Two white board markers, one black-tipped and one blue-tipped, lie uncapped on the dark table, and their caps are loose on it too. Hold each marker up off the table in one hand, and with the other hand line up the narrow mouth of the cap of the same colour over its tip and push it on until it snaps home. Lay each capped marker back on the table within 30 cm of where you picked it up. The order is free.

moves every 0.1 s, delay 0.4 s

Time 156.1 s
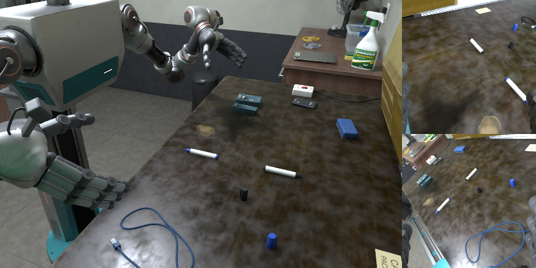C531 R460569349568545558542540419126t500425645i523574647m500574647r477574647e359592341 L523586515545552427416496445126t500576645i523426647m500426647r477426647e470623598

hold
B500504494
B500514479
B500527462
B499534451
B497534451
B497527461
B499515478
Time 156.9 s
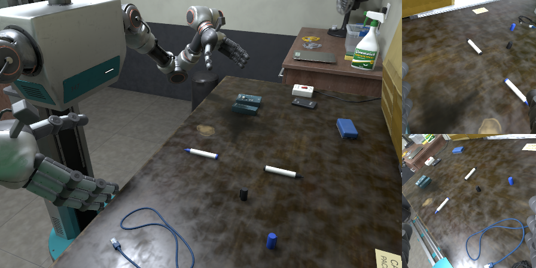C531 R455569348570545555539540417126t500425645i523574647m500574647r477574647e356592344 L526586512542552426414497449126t500576645i523426647m500426647r477426647e474623598

hold
hold
hold
hold
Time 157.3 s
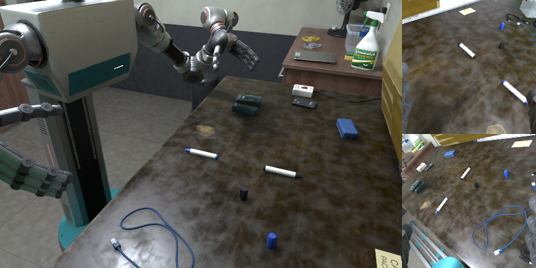C531 R440569355577546545527540412126t500425645i523574647m500574647r477574647e341592364 L532586508532552421408496461126t500576645i523426647m500426647r477426647e493623598

hold
hold
hold
hold
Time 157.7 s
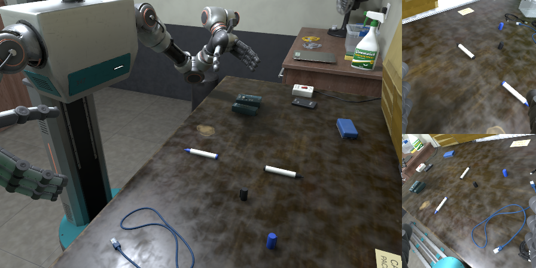C531 R440569354577545545527540413126t500425645i523574647m500574647r477574647e339592365 L532586506531552421408496461126t500576645i523426647m500426647r477426647e495623598

hold
hold
Rr500503499
Rr500511495
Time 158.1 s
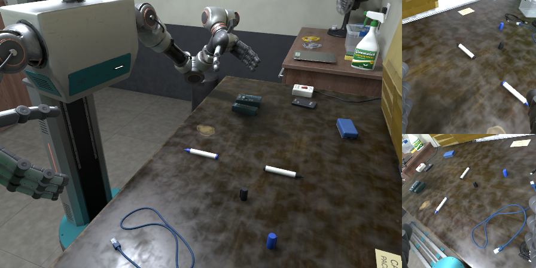C531 R440569354577545545527540413126t500425645i523574647m500574647r477574647e339592365 L532586507531552421408496461126t500576645i523426647m500426647r477426647e495623598

Rr500517491
Rr500521487
Rr500517489
Rr500511492
Rr500507494
Rr500504496
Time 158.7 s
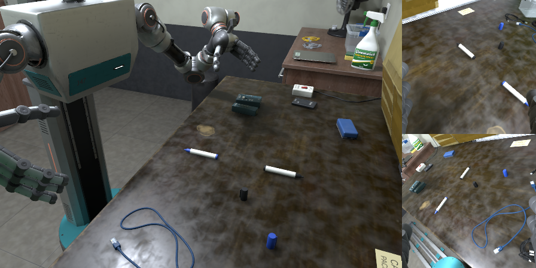C531 R440569354577545545527540413126t500425645i523574647m500574647r477583643e339592365 L532586507531552421408496461126t500576645i523426647m500426647r477426647e495623598

Rt500501500 Lt500499500i500501500m500501500r500501500
R504502501t500506500i500494500m500494500 L499501498501500501500t500494500i500506500m500506500r500506500
R510506502499501499500t500512500i500489500m500489500 L499503495502499502500t500488500i500512500m500512500r500512500
R520513504497503499500t500511500i500489500m500489500 L497506489503498505500t500488500i500512500m500512500r500512500
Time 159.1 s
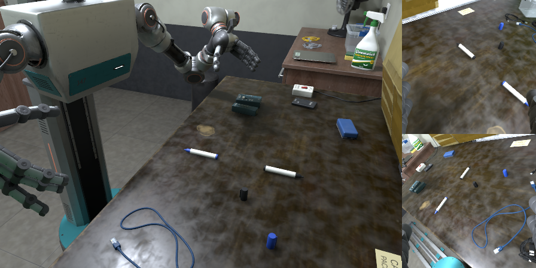C531 R440569354577545545527540413126t500424645i523574647m500574647r477600632e339592365 L532586507531552421408496461126t500576645i523426647m500426647r477426647e495623598

R532519507495505498500t500510499i500490499m500490499 L494509483505497508500t500490500i500511500m500511500r500511500
R542525509493507497500t500507499i500489499m500489499 L491514476508495511500t500493500i500511500m500511500r500511500
R547529510493508497500t500506500i500489500m500489500 L489517470511493514500t500495500i500511500m500511500r500511500
R549531511492508497500t500506500i500488500m500488500 L488519467512492514500t500495500i500511500m500511500r500511500e538477471
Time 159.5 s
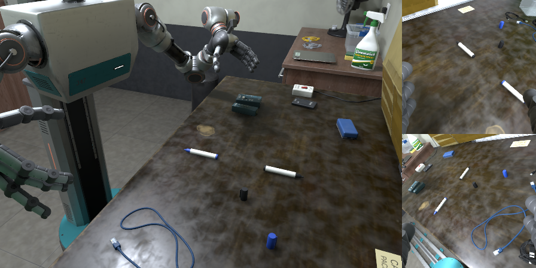C531 R442570355577545544527539412120t500430645i523568647m500568647r477602629e340593365 L532587506531554422408496460120t500570645i523432647m500432647r477432647e496622598

R550531511492508497500t500507500i500487500m500487500 L488520466513491514500t500493500i500511500m500511500r500511500e538471472
R550531511492508497500t500508500i500488500m500488500 L487522467513490515500t500492499i500511500m500511500r500511500e535471466
R550531512492508497500t500509500i500488500m500488500 L487522466513489514500t500491499i500512500m500512500r500512500e531474462
R550532512492508497500t500509500i500488500m500488500 L488523466513489513500t500490500i500512500m500512500r500512500e525476458
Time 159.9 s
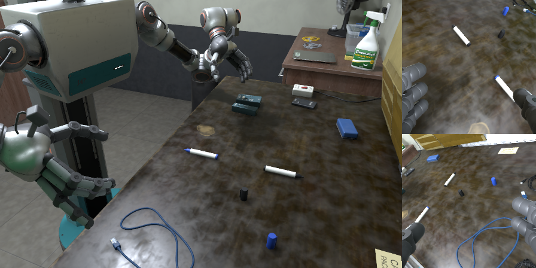C531 R460581358582547533520530407096t500440645i523554646m500554646r477602629e346597365 L528594495527568431413486452096t500560646i523447647m500447647r477447647e508617589

R550532511492508498500t500510500i500488500m500488500e537522509 L488524466513489513500t500490500i500512500m500512500r500512500e520478456
R549533511492508498500t500510500i500490500m500490500e539523512 L487525467514489512500t500490500i500512500m500512500r500512500e517478455
R549533511491509498500t500510500i500495500m500495500e539522515 L488525468514489511500t500490500i500511500m500511500r500511500e513478455
R549534510491509498500t500511500i500496500m500496500e540522518 L489527469514488510500t500489500i500506500m500506500r500506500e509480456
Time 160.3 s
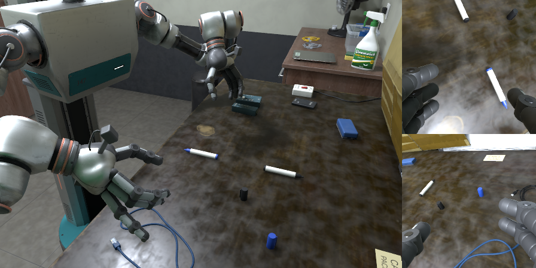C531 R482595363587547517510518402074t500448645i523540647m500540647r477602629e358605365 L522604481520585451426480435075t500552645i523460647m500460647r477460647e523605574

R548535510492508498500t500512500i500498500m500498500e540522522 L489528472514488509500t500488500i500504500m500504500r500504500e504484457
R545535509492508499500t500508500i500499500m500499500 L491527477513489507500t500488500e501488464
R539534508493507499500t500503499i500496499m500496499r500500501 L494524484511491506500t500494500e499491473
R529527505494506499500t500503499i500499500m500499500 L497518491507494504500t500496499i500503499m500503499r500503499e499494483
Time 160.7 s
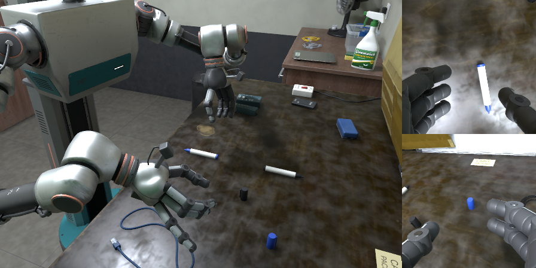C531 R505610367589545501498505400052t500458645i523528647m500528647r477602629e375614370 L516615466511596474443485420051t500542645i523473647m500473647r477473647e530595554

R517519503496504500500t500503499i500499500m500499500 L499512495504496502500t500497500i500501500m500501500r500501500e500496492
R508511501498502500500t500508498i500496499m500496499r500497503 L499507498502498501500t500497499e501496497
Rt500502500i500501500m500501500r500500499 Lt500492498i500503499m500503499r500503499e501498500
Rt500501500i500499500m500499500r500500499 Lt500499500i500499500m500499500r500499500
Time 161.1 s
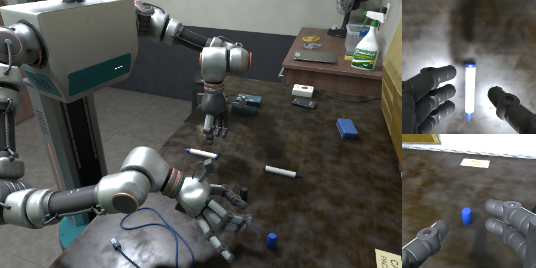C531 R524625370589543486487494401040t500468645i523526646m500526646r477603629e392623380 L512627457502600496459497409035t500530645i523477647m500477647r477477647e531589537

Rt500500501i500503501m500503501r500502498 Lt500496499i500501499m500501499r500501499
Rr500504496 Lt500500501i500498501m500498501r500498501
R503502500r500504496 L500503501i500499500m500499500r500499500
R506506499r500504496 L500507501
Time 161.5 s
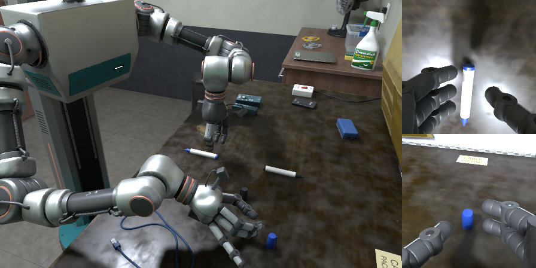C531 R529631371589542481484490402033t500473644i523523646m500523646r477601630e396625384 L512631455500600500462500407030t500526645i523479647m500479647r477479647e531587535

R511512499 L500514501i500499500m500499500r500499500
R516519498 L501521501
R517520497 L501522501
R516515497500501500500 L500518501
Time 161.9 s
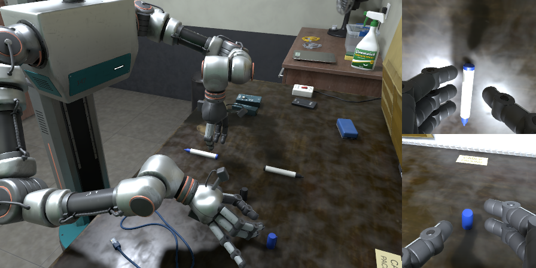C531 R530631371589542481484490402036t500472645i523526647m500526647r477600631e396625384 L512631456500600500462500407028t500524645i523478647m500478647r477478647e531588535

R511509498 L500512500
R506504499i500499500m500499500r500503498 L500507500t500499500
R503501499t500505500i500495500m500495500 Lt500495500i500505500m500505500r500505500
L500501500
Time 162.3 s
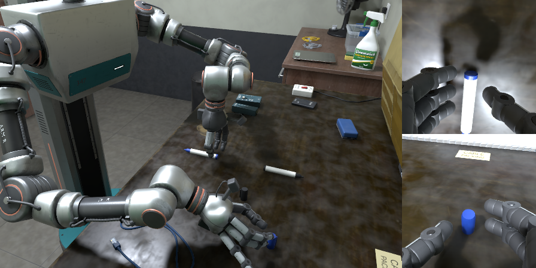C531 R536638370589542481484491402036t500472645i523526647m500526647r477600631e401625386 L512639456500600500462500407029t500525645i523478646m500478646r477478646e530591536

R501500500i500495500m500495500 L500501500t500495500i500505500m500505500r500505500
Rt500505500i500495500m500495500 Lt500495500i500505500m500505500r500505500
Rt500505500i500495500m500495500 Lt500495500i500505500m500505500r500505500
Ri500495500m500495500 Lt500495500i500505500m500505500r500505500
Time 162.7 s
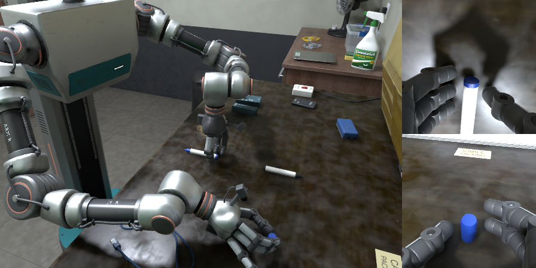C531 R539641369589542481483490402034t500473645i523525647m500525647r477601630e405625387 L512643456500600500462500407028t500524645i523478647m500478647r477478647e530593537

Rt500505500i500495500m500495500 Lt500495500i500505500m500505500r500505500
Rt500504500i500495500m500495500 Lt500499500i500505500m500500499r500505500
Rt500505500i500495500m500494500 Li500505500r500500499
Rt500499500i500494500m500499499 Lt500500499i500505500m500500499r500499499
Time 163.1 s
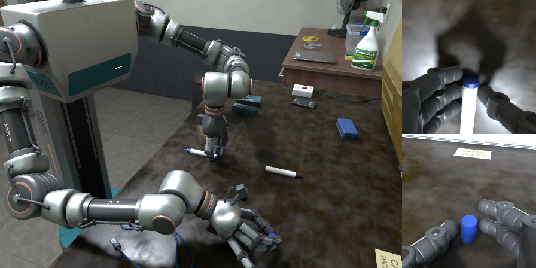C531 R540641369589542480483490402022t500479645i523518647m500518647r477602629e405624387 L512643456500600500462500407016t500518645i523485647m500485647r477485647e530593537

Ri500494500 Li500505500
Ri500494500 Lt500496499i500501500r500502500
Rt500501500i500497500 Lt500491497i500502498m500503499r500505499
Rt500507498i500497498m500495499r500498502 Lt500486495i500504497m500506498r500508498
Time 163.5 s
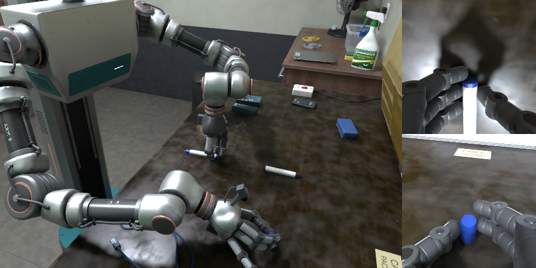C531 R540640369589542480483490402015t500482645i523513647m500515648r477603629e405624387 L512643456500600500462500407015t500518646i523490647m500485646r477488647e530593537

Rt500511496i500495496m500492497r500494505 Lt500487495m500507498
Rt500514495i500493496m500489496
Rt500511496m500488496r500494505 Lm500509497r500507497
Rm500487495r500494505
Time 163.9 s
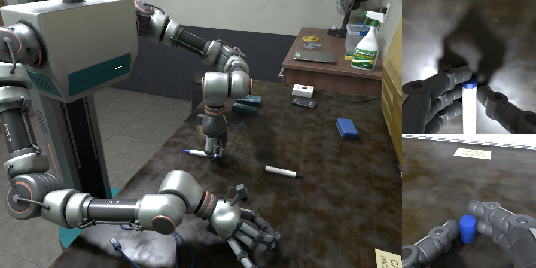C531 R540641369589542480483490402017t500481645i523507647m500515647r477603629e405624387 L512643456500600500462500407014t500517645i523494646m500485646r477487647e530593537

Rm500485495r500494505
R500499500i500499500r500493505 L500498500
R500497500i500499500 L500495500
R499490500501500500500 L499486498499495500500
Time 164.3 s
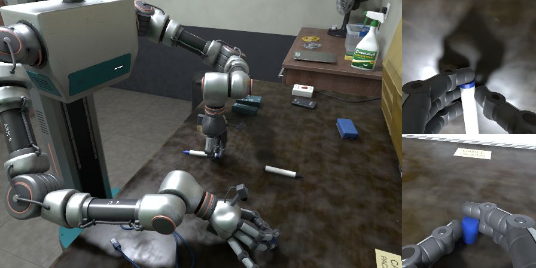C531 R540641369589542480483490402012t500486644i523501643m500516647r477597634e405624387 L512643456500600500462500407012t500514644i523496644m500484646r477488646e530593537

R497482500502500500500i500499500m500484494r500498501 L498474495498488500500
R489472501510502500500r500497501 L495469490496480500500
R477462504521504501500 L492470484495471500500e503485488
R468461506528505502500r500496502 L490475480495467501500e501486484
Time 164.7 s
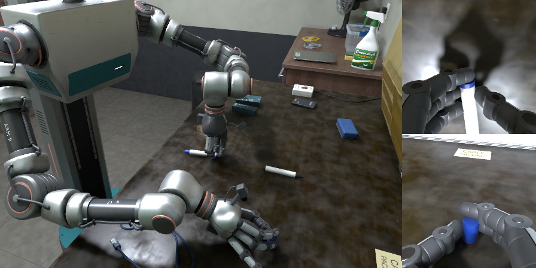C531 R540640369589542480483490402012t500486644i523499643m500516647r477590640e405624387 L512642456500600500462500407012t500514644i523497644m500485646r477488646e530592537

R464467506532506502500r500494503 L490480479494466501500
R463473506533507503500 L490484479493465502500
R463476507532508505500e488503499 L490486478493465503500
R463477508532508506500r500496502 L489488478493466504500
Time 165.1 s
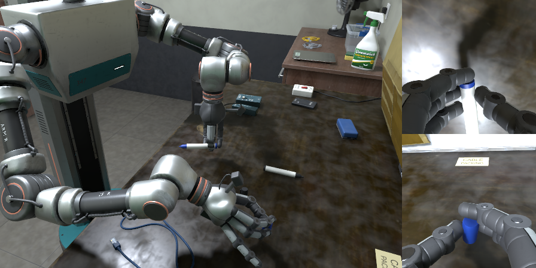C531 R534628370588545485480507402012t500486644i523498643m500516647r477586641e402623384 L510630452501600494492494400012t500514644i523497644m500485646r477488646e531588533

R462479509532509507500 L489488478493466504500
R460480511531509508500 L489489476493466505500e496493483
R457481514530509509500 L488489474492466506500e496491482
R463484514525508508500 L488489473492468506500e492499480
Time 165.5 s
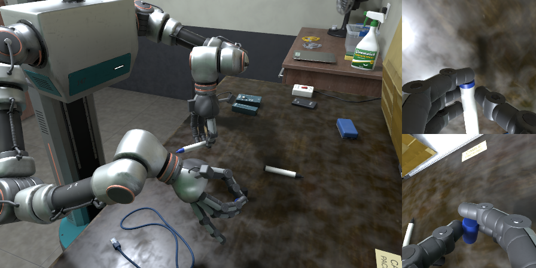C531 R518615373585553499468550420012t500486644i523498643m500516647r477581644e395624382 L506622442503599486544486411012t500514644i523497644m500485646r477488646e529587526

R474490514516505506500 L488489473493472506500e489503479
R486496511509502504500 L491492479495480505500
R494499507505501502500 L495496488497489503500t500490496m500510496
R499501504 L499498495498495501500
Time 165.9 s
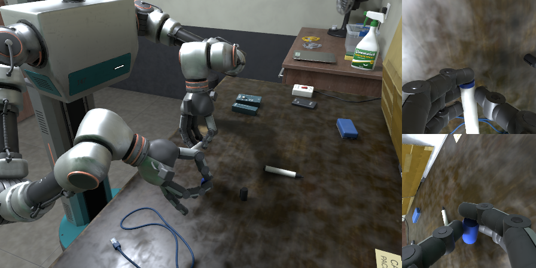C531 R500606379580558514452576456012t500486644i523498643m500516647r477578645e390625381 L500617431506597477584483448012t500514644i523497644m500485646r477488646e526585518

hold
L500500500
Rt500508497m500483493
hold
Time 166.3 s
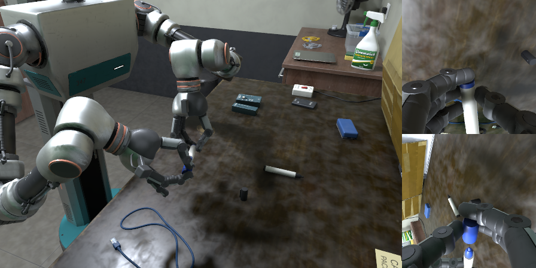C531 R492603383577560520446579472012t500486644i523498643m500516647r477578645e388626382 L496613421507596472597487478012t500514644i523497644m500485646r477488646e522586510

R500500501
R500500503499500501500
R501500506498500501500
R502500509497499500500
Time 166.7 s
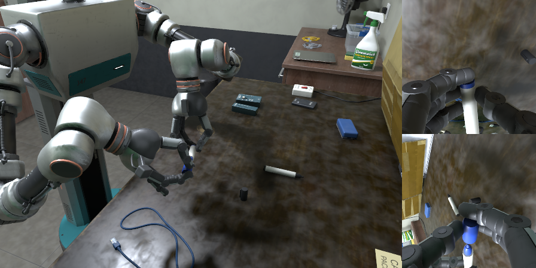C531 R492603384577560520445579473012t500486644i523498643m500516647r477578645e388626382 L496613421507595471597487479012t500515644i523497644m500485646r477489646e522586510

R502501511497499500500
R501502512
R501502510499500500500
R501502506
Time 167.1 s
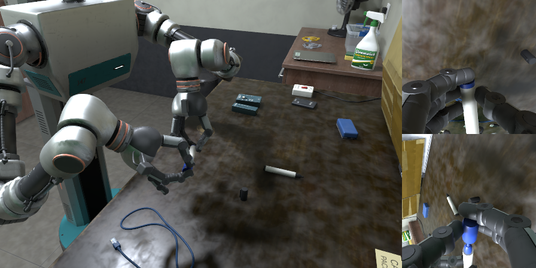C531 R492603386577561519445578471012t500486644i523498643m500516647r477578645e388625382 L496613421507595471597487479012t500515644i523497644m500485646r477489646e522586510

R500502503
hold
hold
hold
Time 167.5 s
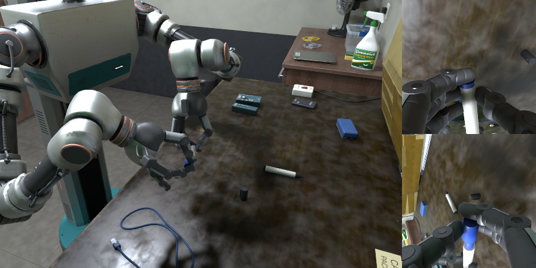C531 R493604390577562518445577468012t500486644i523498643m500516647r477578645e389626382 L496613421507595471597487479012t500515644i523497644m500485646r477489646e522586510

R501500501 Lt500491497r500508497
R501501502e503502503
R500501504501499500500e503503504
R500501505
R500502505500500500500
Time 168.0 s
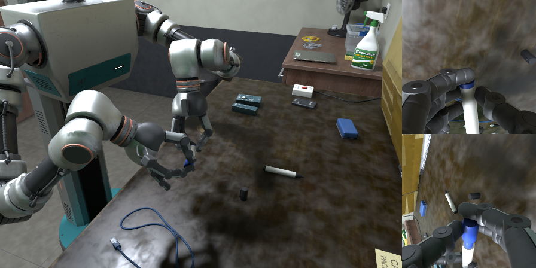C531 R493604391577562518445577468012t500486644i523498643m500516647r477578645e388626383 L496613421507595471597487479012t500515644i523497644m500485646r477489646e522586510

R500502505
R501501505 L500500500500498501500
R501501505500501500500 L500500500499494502500
R500502506500504499500 L500500500498492502500
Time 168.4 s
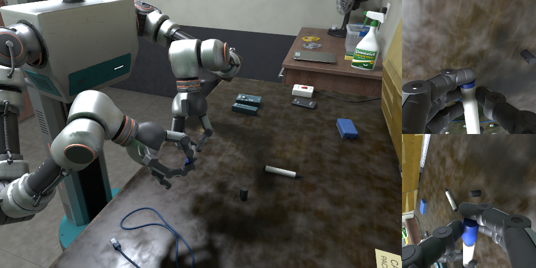C531 R493605393576562519445577469012t500486644i523498643m500516647r477578645e389627384 L496613421507595471597487479012t500515645i523497644m500485646r477489646e522586510

R499502506500507498500 L500500500498492502500
R499501506499508498500 L500500500498492502500
R500502507499508498500 L501500500498493502500i500499501
R500503508500508497500 L501500499498495502500
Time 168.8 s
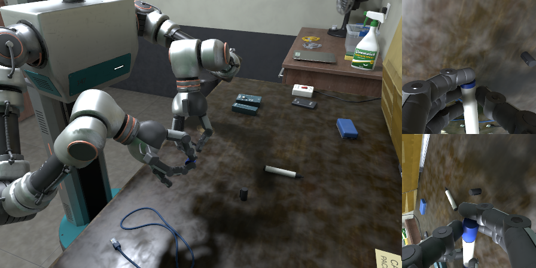C531 R493606395577562517445577469012t500486644i523498643m500516647r477578645e389628385 L496613421507595471598488485012t500515645i523497644m500485646r477489646e522586510

R500502508500508497500t500508498m500482493 L500499498499497501500
R499502508500506498500
R500503509500503500500 Lm500508497r500511495
R500503510
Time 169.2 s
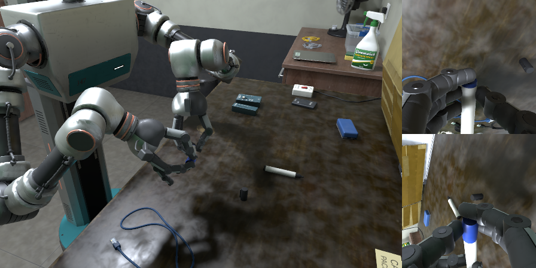C531 R493606397581559507444579475012t500486644i523498643m500516647r477578645e388631388 L496613422507595469599491495012t500515645i523498644m500486646r477487647e522588511

R500503510
R500504511t500512494m500488495 Lt500487495i500500499m500506499r500508498
R500505512 L500497495
R500505513
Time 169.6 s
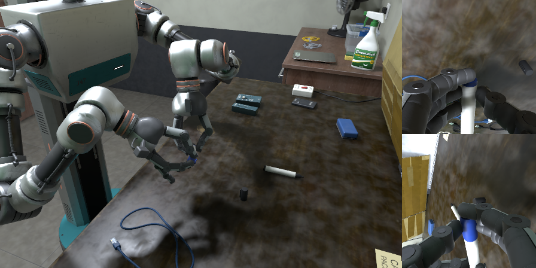C531 R493607398582557499444580480012t500485645i523497642m500514647r477578645e387633391 L496614422507595469600492497012t500515645i523498644m500486646r477487646e522589511

R500505515
R499500499501499500500 L500500499500500500500
hold
hold
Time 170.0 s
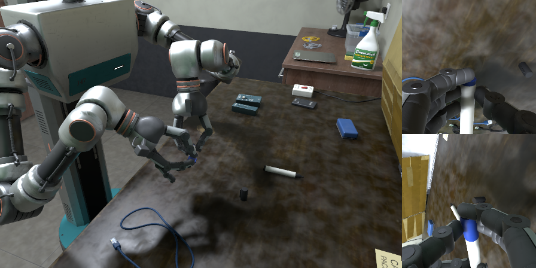C531 R494607400582557498444580480012t500486644i523497642m500515647r477578645e388633392 L496614423507595470600492497012t500514645i523496644m500484647r477485647e522589512

L501499499
L501499499
hold
R500501502501499501500
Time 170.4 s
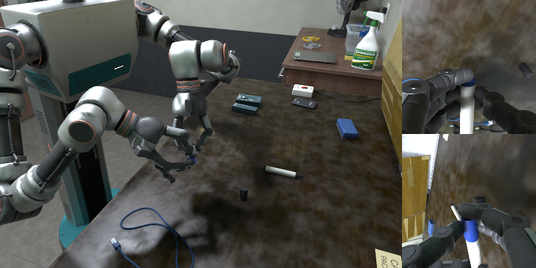C531 R493607399582557499444581480012t500486644i523498643m500516647r477578645e387633391 L496614423507595470600491496012t500514645i523496644m500484647r477485647e522589512

R500501504
R500502507500499500500
R500502508
R499502509
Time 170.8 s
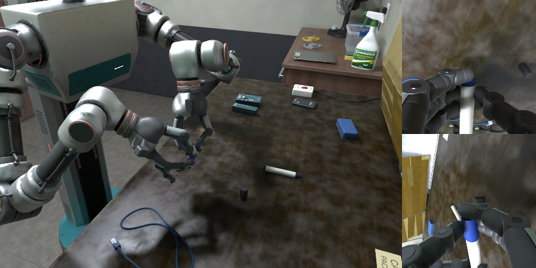C531 R493607399582557499444581480012t500486644i523498643m500516647r477578645e387633391 L496614423507595470600491496012t500514645i523496644m500484647r477485648e522589512

R499503510
R500504511
R500504512
R500504514
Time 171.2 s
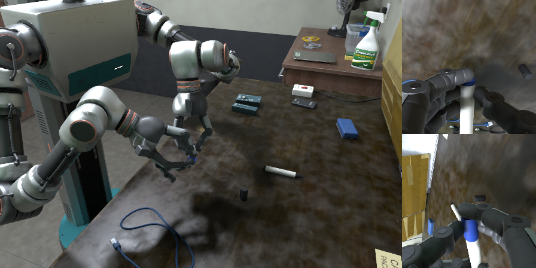C531 R494607400582557499444581479012t500486643i523498643m500516647r477578645e388633391 L496615424507595471600492496012t500513645i523495645m500484647r477485648e522589512

R500505515
R500505516
R500506517
R499506518
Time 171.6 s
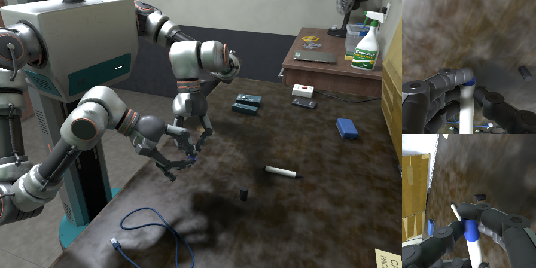C531 R494607402583556498445581479012t500487643i523497642m500516647r477578645e388634392 L496615425507595471600492496012t500513644i523495645m500484647r477485648e522589513

R499506519
R499500499501499501500 L500499499500500500500
hold
R500501500501499500500 L500500497
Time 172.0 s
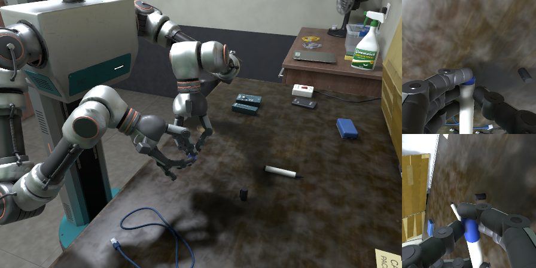C531 R494608403583556498445581479012t500487643i523497642m500516647r477578645e388634393 L497616426507596472600492496012t500513644i523495645m500484647r477485648e523589513

hold
R500500501
hold
R499500500501499500500t500505498m500492498
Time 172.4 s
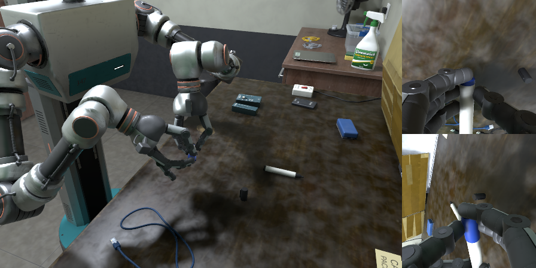C531 R494608402582557498444580479012t500487643i523498643m500516647r477578645e388634392 L496615426507596472600491495012t500513644i523495645m500483647r477485648e523589514

R499500498t500501500m500499500
R499499497t500499500i500501500m500501500
R499499497t500498500i500502500m500501499
R500499497500500501500t500498500i500503500m500501499
Rt500495500i500507501m500503499r500505498 Lt500492496i500502500m500507497r500508497
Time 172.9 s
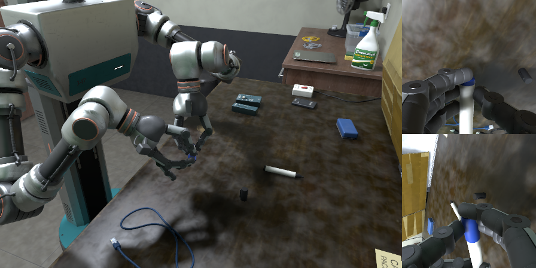C531 R494608402582557500445581480012t500487643i523498643m500517648r477578645e387634392 L496615426507596472600492496012t500513644i523495645m500483647r477485648e523589514

R499499498t500489501i500521503m500508500r500514492 Lt500494497i500501500m500506498r500506498
R498498497t500487501i500523503m500509500r500514492
R496496495t500491501i500519503m500505500r500513491 Lt500493497
R491492490i500511501r500513491
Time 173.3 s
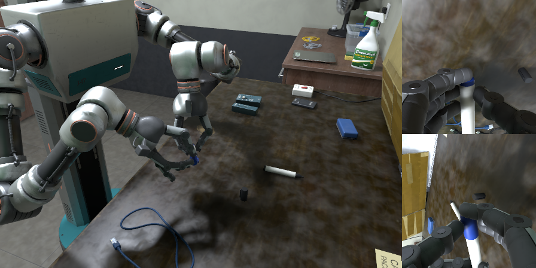C531 R493607401582557500444580480015t500485644i523499643m500518647r477578645e387633391 L496615425507596472600491496012t500513644i523494645m500483647r477486648e523589513

R491492483495497499500r500510492 L501501503
R497498475486490497500r500507494e482490485 L501502509501499501500
R507507478478485496500e482491487 L502505520504496502500e507499513
R518517494474483496500e490495492 L504509533507494503500e515488522
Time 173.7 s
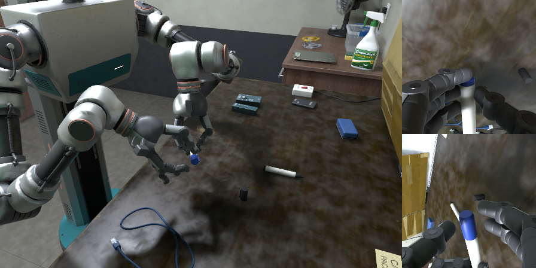C531 R492606400582557500444580480034t500474645i523520646m500526647r477591638e387633390 L496615425507596472600492496012t500514644i523494645m500484647r477486647e523589513

R524522508472483496500r500501499e498498497 L506513543510491505500i500502499e518483529
R524521515472483496500 L508516549513488506500t500491496i500503499m500506498r500506497e516484530
R523520517472484496500 L508522548514488506500t500489495m500507497r500507497e513489530
R522520518472484495500 L506531544513489505500e508496526
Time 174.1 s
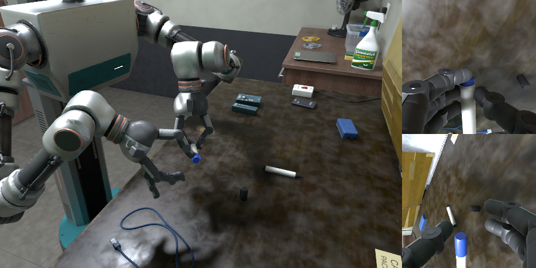C531 R492606391584555501451576457036t500473645i523525646m500526647r477601630e380629384 L497617430506596474600493499012t500514644i523494645m500484647r477486647e524589517

R523520518472484495500 L505535534511490504500e503506521
R523521520471485496500 L504534521507494502500i500504499m500507498
R522522520473486496500 L502529509504498501500t500491496i500503499m500506498r500506498
R520521518477488497500 L500520503t500493497i500502499m500505499r500505498
